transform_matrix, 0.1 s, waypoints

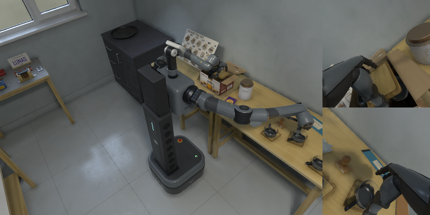R 518 -695 849, 1 -4 -100, 99 12 0, 71, tips 17 -13 122, 29 106 124, 6 44 75, -13 40 67. L 541 15 917, 6 10 -99, -99 -9 -7, 66, tips 16 10 123, 29 -101 125, 6 -44 64, -14 -42 57. Base. Camera -652 -1008 2055, 36 63 -69, 80 -58 -11
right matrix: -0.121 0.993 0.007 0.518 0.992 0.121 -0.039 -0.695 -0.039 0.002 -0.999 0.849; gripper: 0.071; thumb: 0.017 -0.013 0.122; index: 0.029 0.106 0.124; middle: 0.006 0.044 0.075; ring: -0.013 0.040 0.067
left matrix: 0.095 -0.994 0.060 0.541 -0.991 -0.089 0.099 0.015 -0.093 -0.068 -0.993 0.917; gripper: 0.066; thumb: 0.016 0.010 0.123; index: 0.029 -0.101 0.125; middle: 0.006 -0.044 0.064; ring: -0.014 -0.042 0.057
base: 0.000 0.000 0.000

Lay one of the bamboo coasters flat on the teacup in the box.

right matrix: -0.119 0.993 0.008 0.518 0.992 0.119 -0.046 -0.699 -0.047 0.002 -0.999 0.848; thumb: 0.017 -0.012 0.122; ring: -0.013 0.040 0.066
left matrix: 0.108 -0.993 0.057 0.540 -0.990 -0.102 0.100 0.015 -0.093 -0.068 -0.993 0.918; gripper: 0.051; thumb: 0.018 -0.006 0.126; index: 0.027 -0.083 0.127; middle: 0.006 -0.045 0.063; ring: -0.013 -0.041 0.057
base: 0.000 0.000 0.001
